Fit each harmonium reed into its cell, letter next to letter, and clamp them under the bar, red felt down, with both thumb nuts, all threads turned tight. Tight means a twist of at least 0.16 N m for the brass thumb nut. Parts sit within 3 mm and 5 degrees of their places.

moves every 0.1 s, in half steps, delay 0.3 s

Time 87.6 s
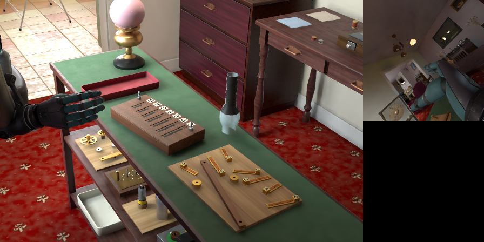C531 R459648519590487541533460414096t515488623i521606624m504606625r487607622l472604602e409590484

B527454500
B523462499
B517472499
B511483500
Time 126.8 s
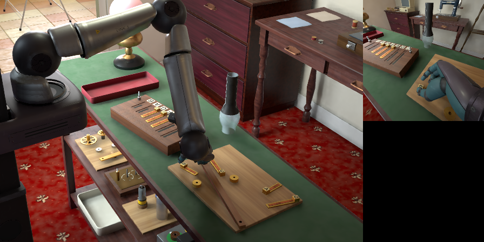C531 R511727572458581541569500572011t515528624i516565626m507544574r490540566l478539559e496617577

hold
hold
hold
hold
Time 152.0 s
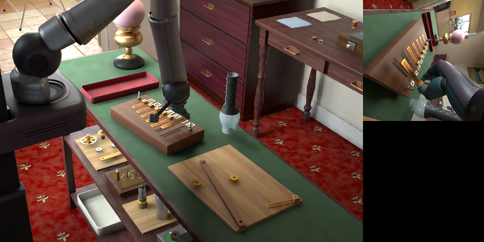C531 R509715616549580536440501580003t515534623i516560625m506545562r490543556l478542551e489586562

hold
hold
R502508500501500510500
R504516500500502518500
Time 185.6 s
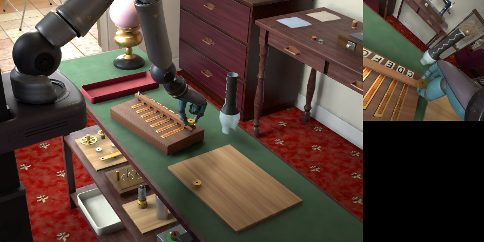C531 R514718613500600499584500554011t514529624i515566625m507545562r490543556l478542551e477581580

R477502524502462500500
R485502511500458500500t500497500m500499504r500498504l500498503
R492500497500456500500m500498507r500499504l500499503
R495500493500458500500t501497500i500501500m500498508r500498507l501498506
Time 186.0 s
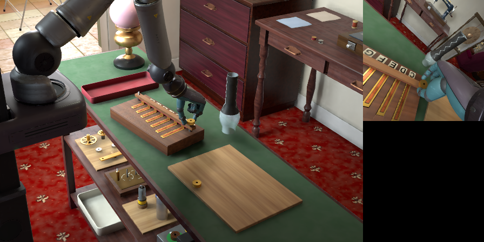C531 R513718615501600499580500560014t514528624i515568625m507545562r490543556l478542551e478581579

R497498494502470500500m500500506l501500504
Rm499501504r500500504l500500503
Rm499501503r500500502l500500502
Rr500500502
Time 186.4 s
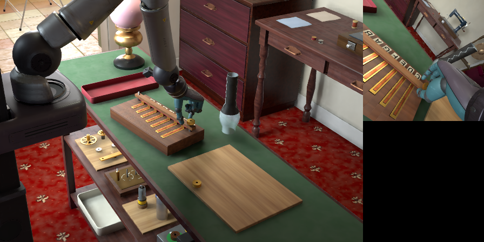C531 R511718616501600499563500578015t514525624i515568625m507543568r490541560l478541554e484582570

Rm500500502
Rr500500502l500500501
R501498486r500499501
R503498468500500502500
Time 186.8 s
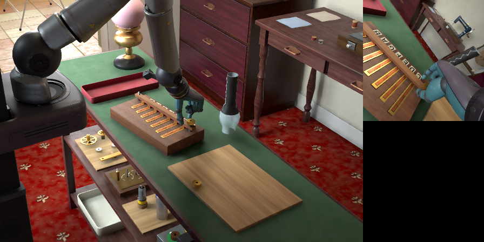C531 R510718616501600500557499582017t515525624i515569625m506543573r490541565l478540558e486583565

R516498457l501499501
R534498459
R547500477
R546500503
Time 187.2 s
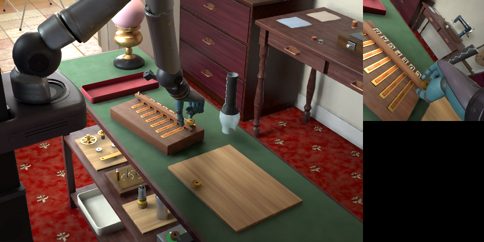C531 R511718613500600500557500582017t515525624i515569625m506543574r490540566l478540559e487583563

R523500527
R494498542
R466498539
R449498525t503504500
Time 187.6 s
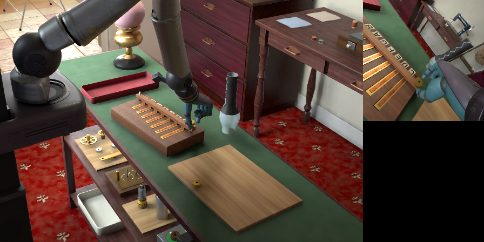C531 R518718610500600500557500582017t515525624i515570625m506543574r490540566l479539559e490585556

R454498497t503505500
R473498467
R503498454t500501500
R532500459t500499500
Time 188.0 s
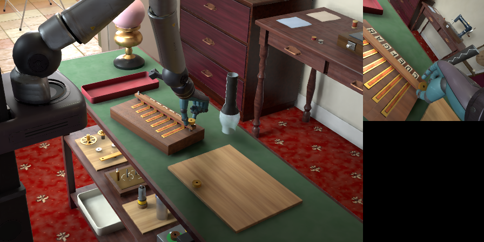C531 R513718616500600500557500582018t515523624i515570625m506543574r490540566l479539559e488584563

R547500477
R546500503i500497500
R523498527
R494498542
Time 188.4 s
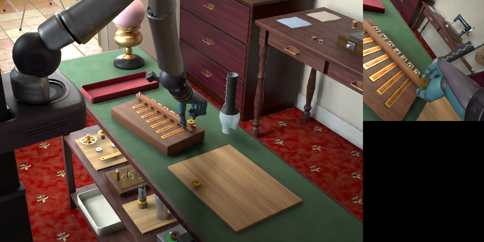C531 R514718610500600500557500582017t515525624i515571626m506543574r490540566l479539559e488583559

R468498537
R451498523t503505500
R454498497
R473498469
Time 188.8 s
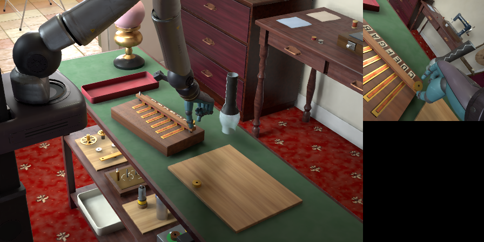C531 R517718615499600500557500582020t512521625i515569626m506543574r490540566l479539559e489585561

R503500456
R531500457t500499500
R545500474
R546498503
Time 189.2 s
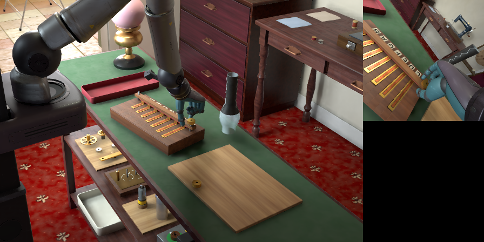C531 R511718613500600500557500582017t515525625i515570626m506543574r490540566l479539559e487583563

R523498527
R494498542
R468498537
R451498525t503505499
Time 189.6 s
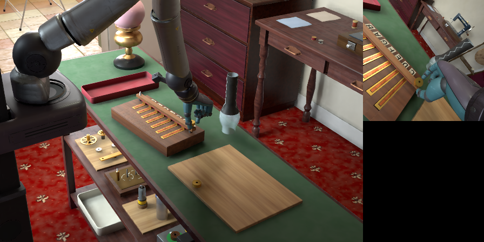C531 R518718611499600500557500582018t515524625i515569626m506543574r490540566l479539559e490585557

R454498497t504505499
R473500469
R503500456t500501500
R533500457
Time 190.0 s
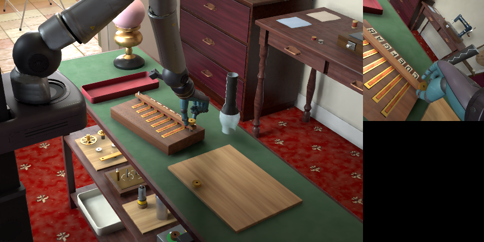C531 R513718616500600500557500582018t514523624i515569626m506543574r490540566l479539559e487584563

R547500475t499499500
R546498503
R524498525
R494498542
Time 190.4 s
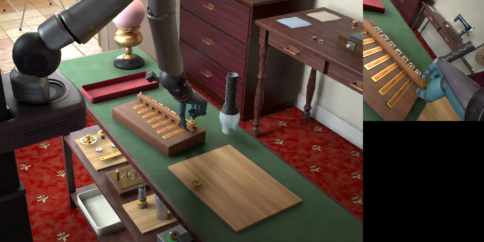C531 R514718610500600500557500582017t515525624i516570626m506543574r490540566l479539559e488583560

R468498539
R451498525t503505500
R456498497t503505500
R475498467t501502500
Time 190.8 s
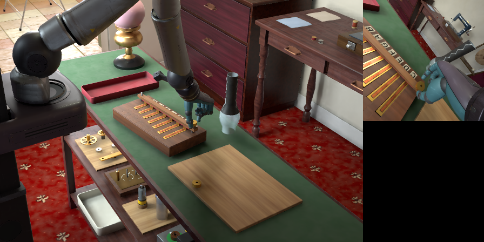C531 R517718614499600500557500582021t512521624i515569626m506543574r490540566l479539559e489585559

R503500454t500499500
R531500457t500499500
R544500478
R548498503
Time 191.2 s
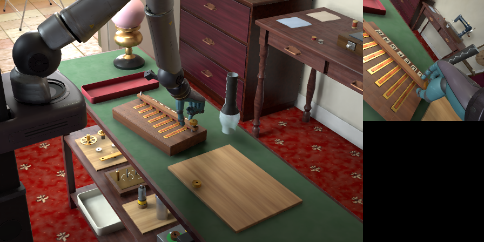C531 R511718613500600500557500582016t515526624i515569626m506543574r490540566l479539559e486583564

R526500525
R496498540
R468498539
R451498523
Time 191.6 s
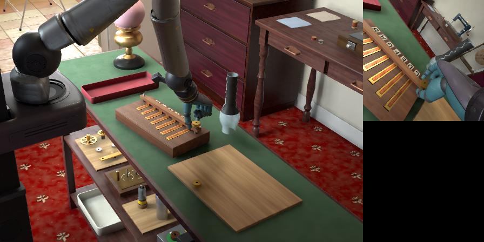C531 R518718611500600500557500582017t515525624i515569626m506543574r490540566l479539559e489584557

R456498494
R473498467
R503498454
R530500459
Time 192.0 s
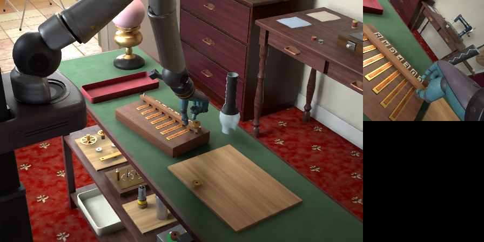C531 R513718616500600500557500582017t515524624i515569626m506543574r490540566l479539559e487584564

R544500478
R544500504
R523500527
R496498540i499500500
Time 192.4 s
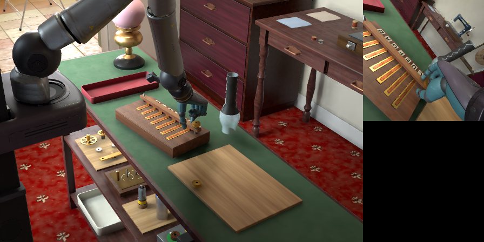C531 R514718610500600500557500582017t515524624i515569626m506543574r490540566l479539559e488583560

R468498539
R452498521
R455498503
R470498497
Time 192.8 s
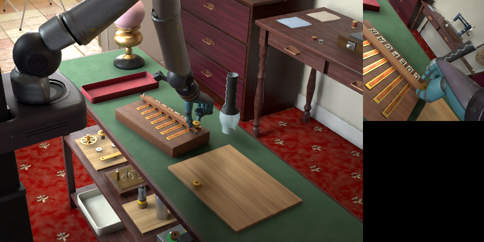C531 R516718615499600500557500582017t515524624i515569626m506543574r490540566l479539559e488584562

hold
hold
hold
R516498486
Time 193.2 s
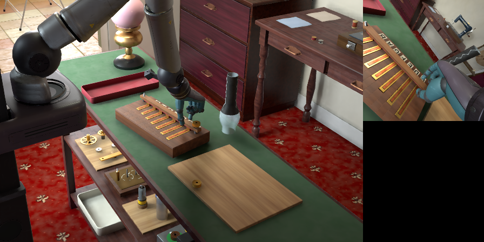C531 R511718616500600500557500582017t515524624i515569626m506543574r490540566l479539559e486583566

R531498473
R532498459
R525498452
R531498455
R542498466
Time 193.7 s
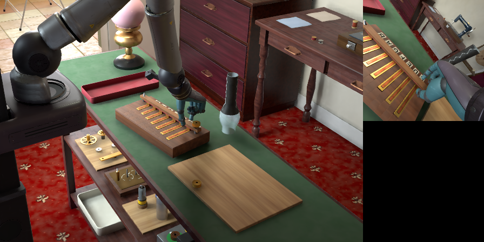C531 R513718614500600500557500582017t515524624i515569626m506543574r490540566l479539559e487583564

R548500487i500498499
R535500512
R505498533
R476498540
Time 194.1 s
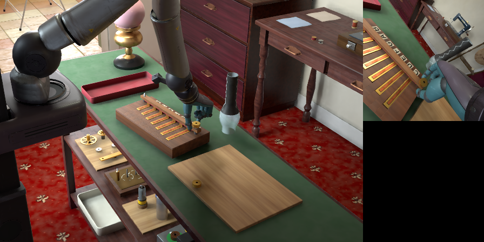C531 R520718607500600500557500582017t515524624i515570626m506543574r490540566l479539559e491585552

R457498530
R450498515
R467498487t503505500
R490498465t501502500
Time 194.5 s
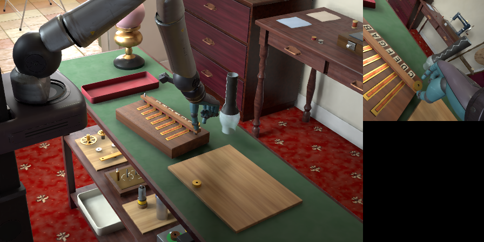C531 R522718610500600500557500582021t512521625i515569625m506543574r490540566l479539559e490586555

R518500458
R540500466t500499500
R546500487
R533498511i500498500
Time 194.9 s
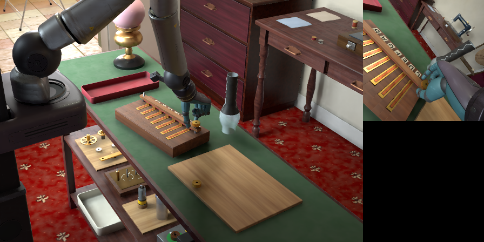C531 R516718610500600500557500582017t515525624i515571625m506543574r490540566l479539559e489584557

R505498533i500499500
R478498540
R459498530
R450498515
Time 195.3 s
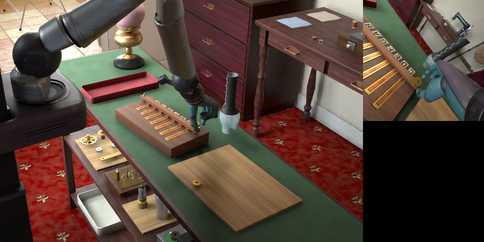C531 R522718608500600500557500582017t515525624i515569625m506543574r490540566l479539559e491586552

R465500486t505504500
R487498467
R518500458t501501500
R540500466
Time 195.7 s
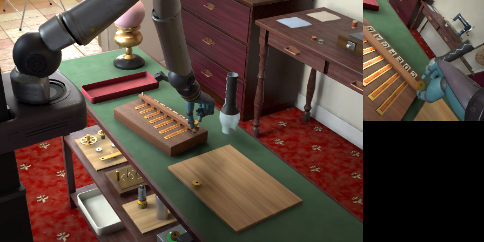C531 R518718613499600500557500582019t513522625i515569625m506543574r490540566l479539559e489584559

R544500484t499499500
R533498511
R505498533
R478498540
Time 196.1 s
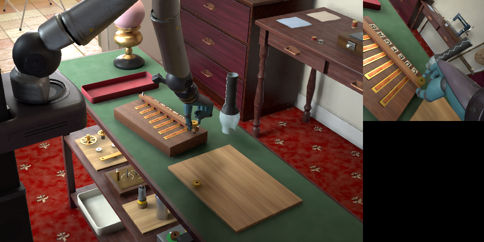C531 R519718608500600500557500582017t516525624i515571625m506543574r490540566l479539559e490584555

R457498530
R453498511
R465498488t505503500
R489498467t505504500
